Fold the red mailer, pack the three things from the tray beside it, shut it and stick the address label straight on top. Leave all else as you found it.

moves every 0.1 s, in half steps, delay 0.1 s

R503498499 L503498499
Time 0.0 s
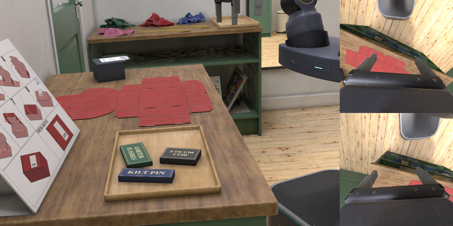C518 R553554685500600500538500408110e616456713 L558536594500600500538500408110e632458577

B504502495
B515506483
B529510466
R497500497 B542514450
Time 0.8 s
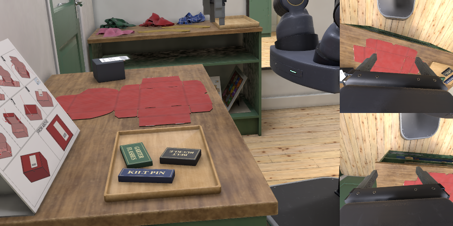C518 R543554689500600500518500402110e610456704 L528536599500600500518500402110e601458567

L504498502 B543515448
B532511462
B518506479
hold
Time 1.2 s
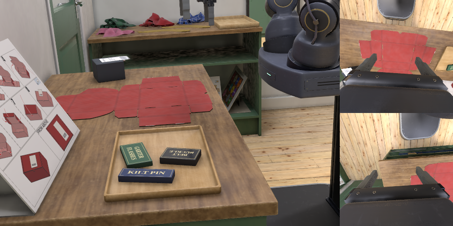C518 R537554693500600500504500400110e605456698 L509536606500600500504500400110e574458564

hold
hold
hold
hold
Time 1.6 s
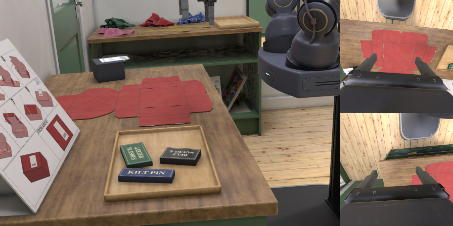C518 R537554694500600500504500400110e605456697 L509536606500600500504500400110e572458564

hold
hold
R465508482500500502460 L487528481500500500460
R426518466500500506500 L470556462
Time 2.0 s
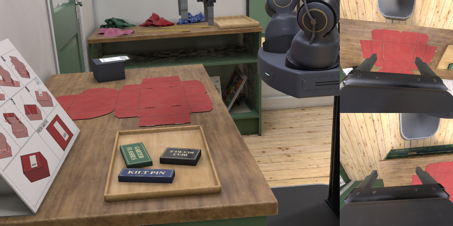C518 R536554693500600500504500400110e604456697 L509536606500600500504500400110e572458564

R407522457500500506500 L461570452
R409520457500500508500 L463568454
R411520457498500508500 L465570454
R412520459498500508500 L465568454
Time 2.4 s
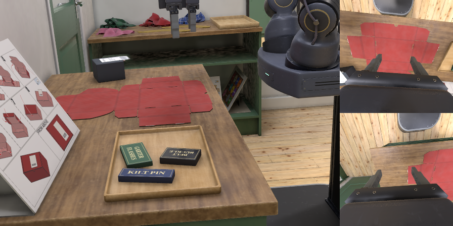C518 R517559685496600500504500400077e586457698 L500551596501600500504500400074e565461564

R410522459500500508500 L465568454
R409522457500500508500 L463568454
R409520457500500508500 L465570454
R410520459498500508500 L467564456
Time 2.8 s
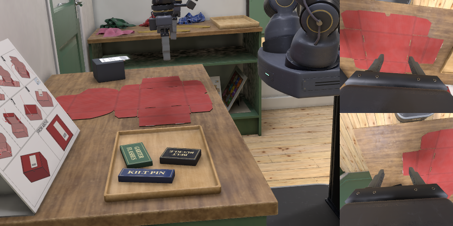C518 R497564676491600500504500400070e568462695 L492567587501600500504500400070e556467563

R412520461498500508500 L480538473
R414520461500500508500
R412520459501500510500 L502498500500500502500
R412520459500500508500
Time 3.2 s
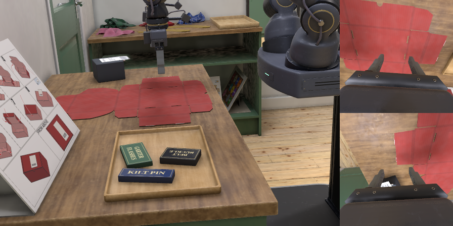C518 R478568667486599500504500400070e553470689 L489574582500600500504500400070e551472561

R410520461498500508500
R416518463498500508500
R451510477
R483502491
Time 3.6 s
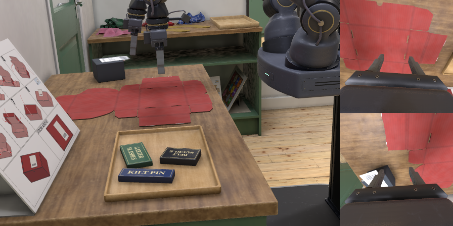C518 R459573659482598499504500400070e539481682 L488574582500600500504500400070e551472561

hold
hold
hold
hold
hold
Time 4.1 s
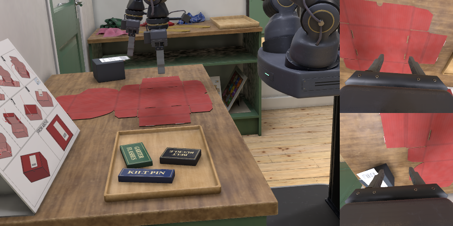C518 R459573659481598499504500400070e538482681 L489574582500600500504500400070e551472561

R504496500
hold
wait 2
R502516500 L502542500
R502532500 L502584500
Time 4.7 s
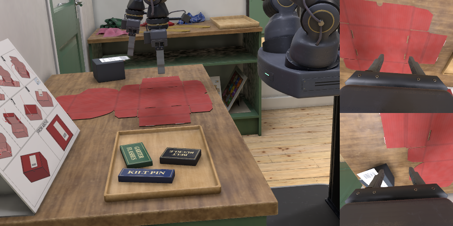C518 R459573659481598499504500400070e538482681 L489574582500600500504500400070e551472561

R500542502 L500600500
R500538502 L500588500
R504538500 L502564500
R504540500 L504542500
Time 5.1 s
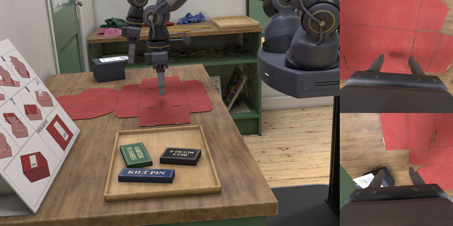C518 R459581659481598499504500400070e536485681 L488592582500600500504500400070e543480564

R502540500 L502522500
R502540500 L502514500
R500538500 L502512500
R502536502 L502512500
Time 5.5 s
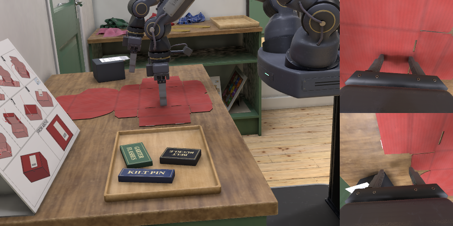C518 R459590659481598499504500400070e533489680 L488599582500600500504500400070e540483564

R500522502
R502508500
hold
hold
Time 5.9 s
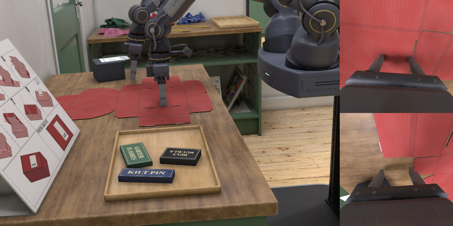C518 R459595659481598499504500400070e531492680 L488599582500600500504500400070e539484565

hold
R500498498
hold
R500498498
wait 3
R502510498 L502514500
R502522496 L502518500
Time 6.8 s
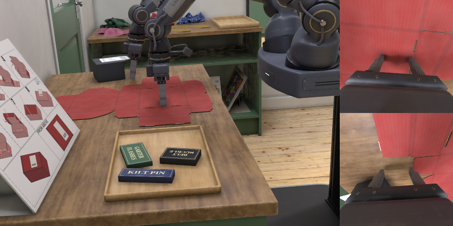C518 R458595659481598499504500400070e531492679 L488599582500600500504500400070e539484565

R500522496
R500512496
R502504492
R501500488
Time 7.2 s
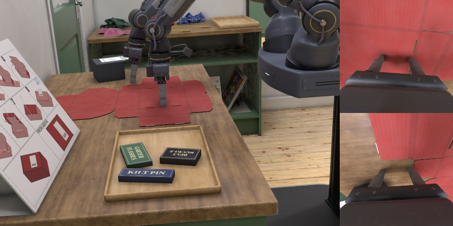C518 R458599658481598499504500400070e529494679 L488599582500600500504500400070e539484565

R501498488
R501496490
R502486492
R502472492
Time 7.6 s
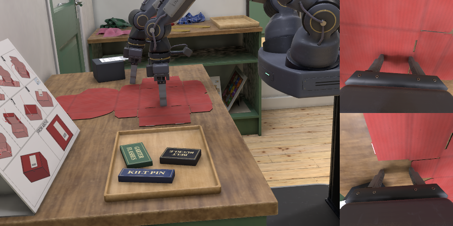C518 R459599656481598499504500400070e529494677 L488599582500600500504500400070e539484565

R501462490
R501456486
R503454480
R500456472
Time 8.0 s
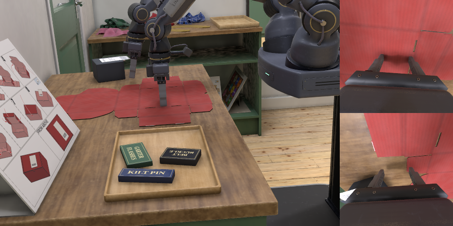C518 R459592654481598499504500400070e531490677 L488599582500600500504500400070e539484565

R502466458
R503480448e499498476
R503494440e494506470
R503506438e492512464
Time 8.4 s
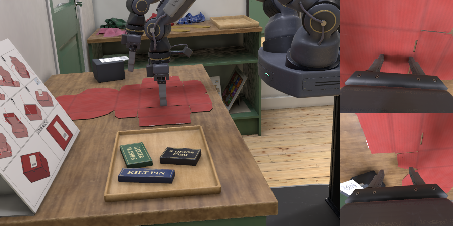C518 R459585646481598499504500400070e533488673 L488599582500600500504500400070e539484565

R504514436
R505518440
R503530446
R501540454
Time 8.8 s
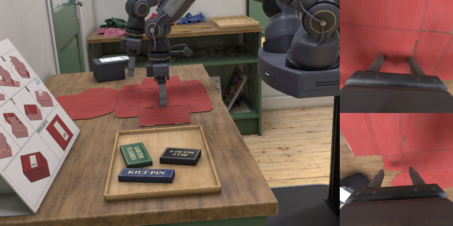C518 R460587633481598499504500400070e531491665 L488599582500600500504500400070e539484565

R502546470
R501542482
R502526492
hold
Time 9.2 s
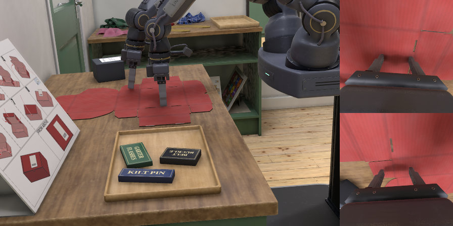C518 R460596625481598499504500400070e528496659 L488599582500600500504500400070e539484565

hold
R500494500
R500472496
R502444492
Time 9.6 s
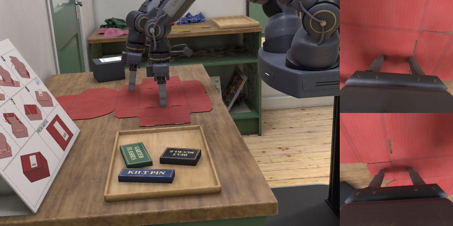C518 R460597625481598499504500400070e528497658 L488599582500600500504500400070e539484565

R501430490
R502442494
R497488512
R492538529
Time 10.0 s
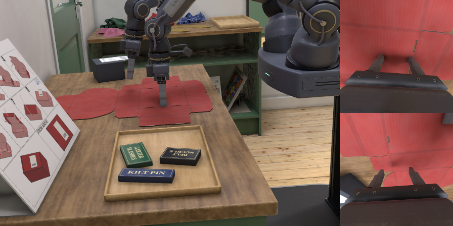C518 R460585623481598499504500400070e531491659 L488599582500600500504500400070e539484565

R493544524
hold
hold
hold
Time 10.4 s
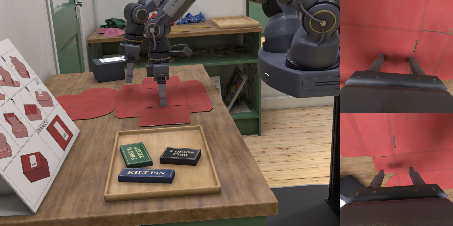C518 R459591627481598499504500400070e529494660 L488599582500600500504500400070e539484565

hold
hold
hold
R500502500
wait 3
R502504542500500496500
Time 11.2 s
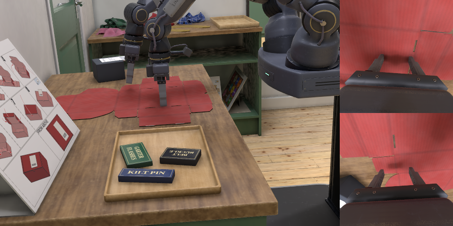C518 R459591627481598499504500400070e529494660 L488599582500600500504500400070e539484565

R501510582502500492500
R500514602502500492500
R500514598500500492500
R502514600499500490500
